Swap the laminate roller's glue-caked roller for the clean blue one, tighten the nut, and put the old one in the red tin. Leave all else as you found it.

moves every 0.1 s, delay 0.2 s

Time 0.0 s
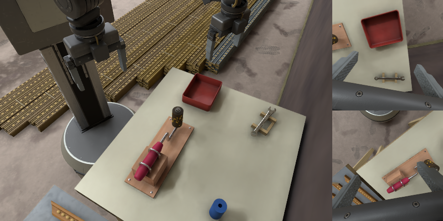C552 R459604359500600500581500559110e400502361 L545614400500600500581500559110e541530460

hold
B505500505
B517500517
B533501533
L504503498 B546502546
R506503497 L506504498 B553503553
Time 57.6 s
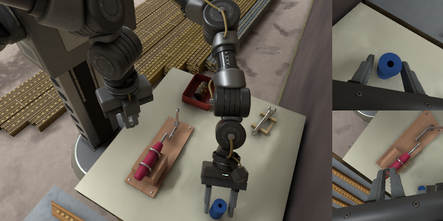C552 R478618332500600500589500545011e432512308 L534660290489571430401500515044e538588397

L500500500500500500490
L500494501500501500490
L499484503
L497470508501504499500
L494458516503508498500
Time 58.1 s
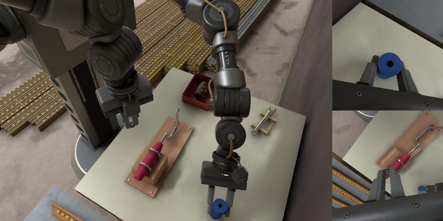C552 R478618332500600500589500545011e432512308 L534660290489571430401500516035e538588397

L490453527505514498500
L485456538506519497500
L481460546507524497500
L480463551506527498500
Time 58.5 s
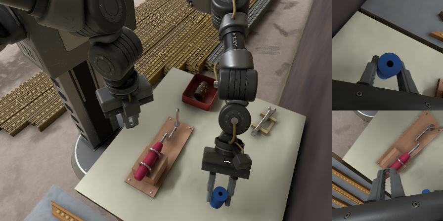C552 R478618332500600500589500545011e432512308 L532646295484573434403502525035e544576401

L479465553505528499500
L478469555504529500500
L477474558503530502500
L477480560502531503500
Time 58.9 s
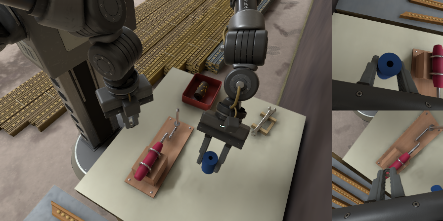C552 R478618332500600500589500545011e432512308 L525632313467578447416502555035e551560411

L476487562500531505500e512483530
L476492563498531506500
L477498560497529507500
L480503553496524507500
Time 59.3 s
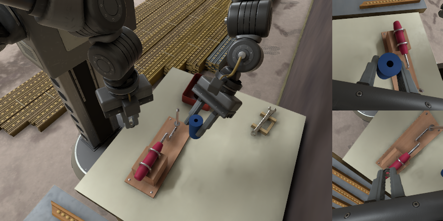C552 R478618332500600500589500545011e432512308 L516624335448578465443499582035e556551423

L484508543497517506500
L489512531498510504500
L493511520499506502500
L496507509
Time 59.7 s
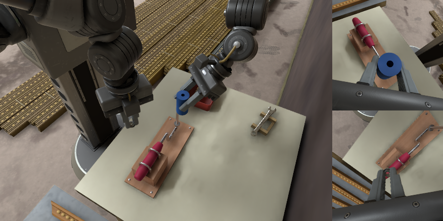C552 R478618333500600500589500545011e432512308 L509625356433572480472500596035e561551432

hold
hold
hold
L501504500
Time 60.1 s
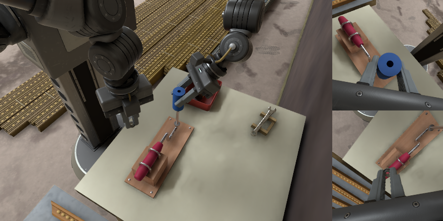C552 R478618332500600500589500545011e432512308 L507628361431571483477500597035e562553434

L501508500
L500512500
L500512500
L500512500
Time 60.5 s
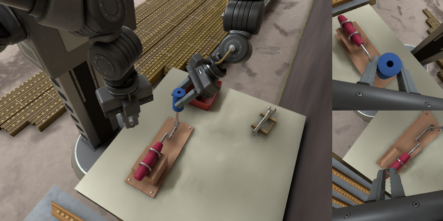C552 R478618333500600500589500545011e432512308 L507629361431571483477500597035e562554434

L500511500
hold
L500503500
hold
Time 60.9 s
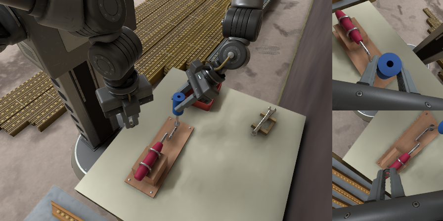C552 R478618332500600500589500545011e432512308 L507634361431571483477500597035e562557433

hold
L500507500
L500515500
L500524500
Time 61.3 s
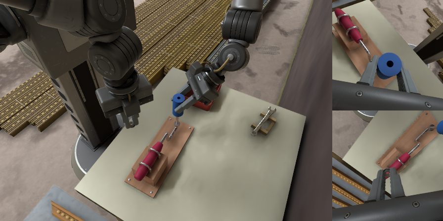C552 R478618332500600500589500545011e432512308 L507635361431571483477500597035e562557433

L500528500
L500527500
L500522500
L500516500
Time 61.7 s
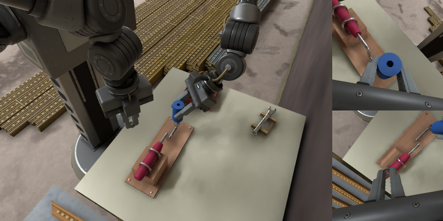C552 R478618332500600500589500545011e432512308 L507644361431571483477500597035e562562431

L500512500
L500508500
hold
hold
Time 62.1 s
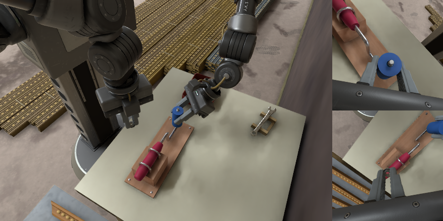C552 R478618333500600500589500545011e432512308 L507650361431571483477500597035e562567429

hold
L500502500500500500523
hold
hold
hold
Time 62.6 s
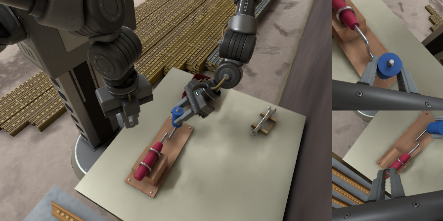C552 R478618333500600500589500545011e432512308 L507650361431571483477500597037e562567429

hold
hold
R503501504500498500500
R510504509500495500500
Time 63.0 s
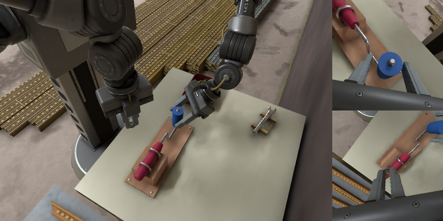C552 R478618332500600500589500545011e432512308 L507651361431571483477500597058e562567429

R520507518500490500500 L504496501
R529510526500486500500 L511490503
R535512533500482500500 L521480505502498500500
R539514536500480500500e542511531 L530472508504496500500
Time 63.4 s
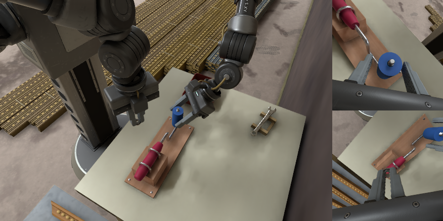C552 R483620337500600500585500553011e436513310 L507650361431571483477500597058e562567429

R540515538500479499500e542512535 L537469508512488499486
R541515538500479499500e540514537 L540472507524475498500
R537516535500480499500 L539478506533464498500
R531519529500482500500 L538483505536459498500
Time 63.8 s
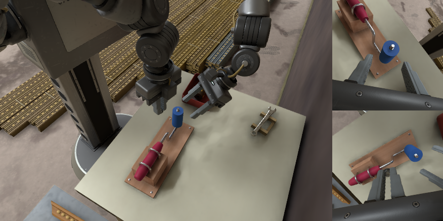C552 R498625350500600500568500573011e452517322 L519640363433573484467491594058e564560435

R522521520500485500500 L537486504535457497500
R512522511500490500500 L536489504534455496500
R504517503501494499500 L535494504533454496500
R500509500 L535498504531453496500e495492492
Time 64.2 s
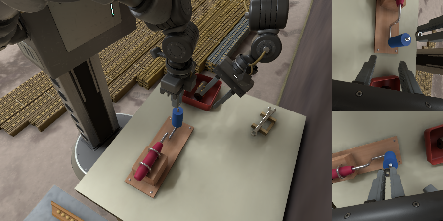C552 R509633361499600500550501587011e464524333 L534633365444582486425458551044e563553437

L535502504528452495500
R500500500 L535506504526451494500
L534509505525450494500
L534510505523449494500
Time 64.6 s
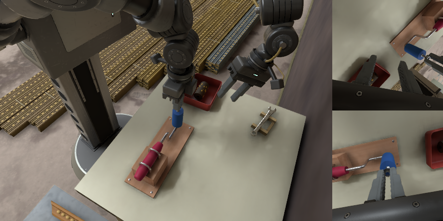C552 R509636361500600501547499588011e467527333 L548632367457590489413456479044e561550435

L535510504521448493500
L534510504519448493500
L534510504518447492500
L535509505516446492500e496503489
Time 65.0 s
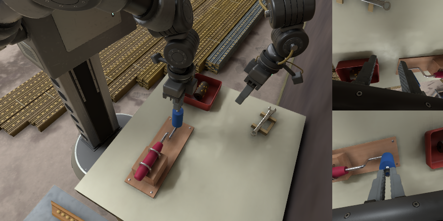C552 R509636361500600501547499588011e467527334 L561636369471595492447477419044e561553432

L536512505513446491500e497503491
L538516505511445490500e498509491
L538523505509447490500
L539529505507450491500
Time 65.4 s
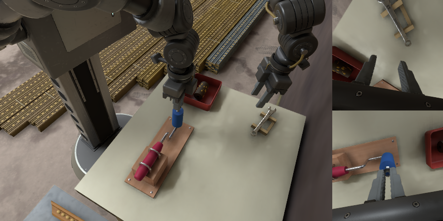C552 R509636361500600501547499588011e467527334 L575640371485599496513498401044e560555429

L534530504504460492500
L526526503502472494500
L515516502501483496500
L507507501
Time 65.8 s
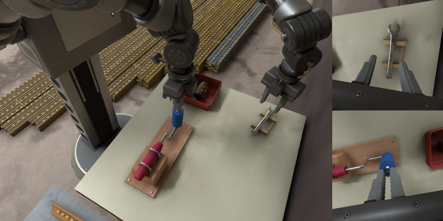C552 R509636361500600501547500588011e467527334 L588651372498600500567501426044e559564424

hold
L500500500
hold
hold
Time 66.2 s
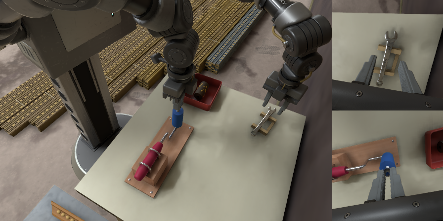C552 R509636361500600501547499588011e467527334 L591654373500600500575500434044e559568422

R500502500
R499504500
R499505500
R500505500
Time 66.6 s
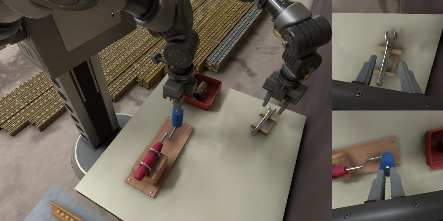C552 R509636361500600501547499588011e467527334 L591654373500600500575500434044e559568422

R500503500
hold
hold
R500502500 L498507498500500500481
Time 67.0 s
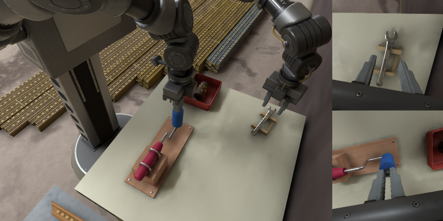C552 R509638361500600501547500588011e467528333 L591654373500600500575500433044e559568422

R500503500500504500500 L496516496
R500503500500524500500 L495525495
R500502500500546500500 L495528495
R500502500500560500500 L497526496
R500502500500564500500 L498521498
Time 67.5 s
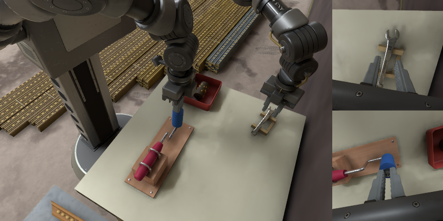C552 R509639361500600500555500583011e468529333 L590659372500600500575500433025e559571421

R500502500500565500500e501512490 L500512499
R500502500500565500500 L500505500
R500502500500565500500
R500502500500565500500
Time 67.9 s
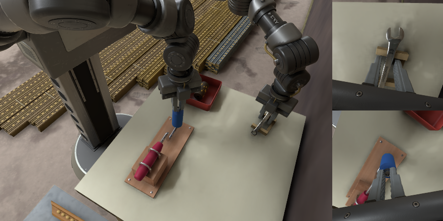C552 R509639361500600500598500518011e468534329 L589667371500600500575500433025e558577419

R500502500501565500500
R499502500501565500500
R499502500500565500500e501513491
R499502500500565500500
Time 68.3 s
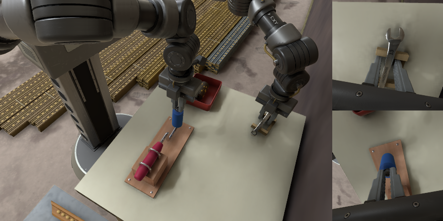C552 R509639361500600500579500439011e469539325 L589667371500600500575500433025e558577419

R499502500500564500500
R499502500500565500500 L500500500500501500500
R499502500500565500500e501513494
R499502500501565500500
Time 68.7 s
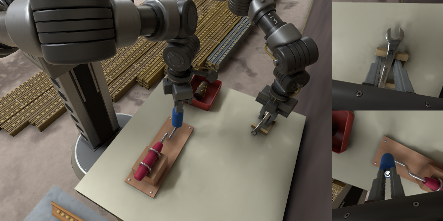C552 R509639361500600500506500400011e469544322 L589667371500600500575500433025e558577419

R499502500501564500500e500503498
R499502500500564500500
R499502500500565500500e501497503
R499502500500565500500e500500500
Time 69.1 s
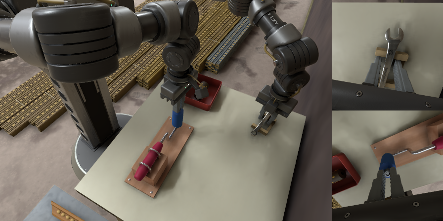C552 R509639361500600500430501429011e469548320 L589667371500600500574500433025e558577419

R499502500501565500500e500501500
R500502500500564501500e501501501
R500502500501564501500e501503500
R500502500500564500500e501501501
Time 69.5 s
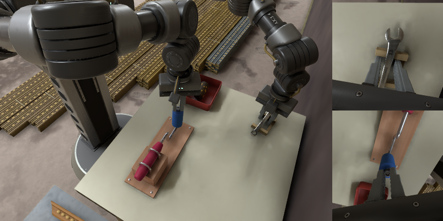C552 R509639361501600500400501506011e469547320 L589667371500600500574500433025e558577419

R500502500500566500500e500501499
R500502500500565500500
R500502500500565500500e500505497
R500502500500560500500e500501500
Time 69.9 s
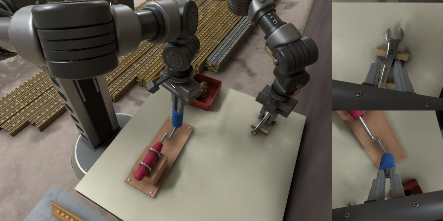C552 R509639361500600500438500578011e469547320 L589667371500600500574500433025e558577419

R500502500500541500500
R500502500500519500500
hold
hold
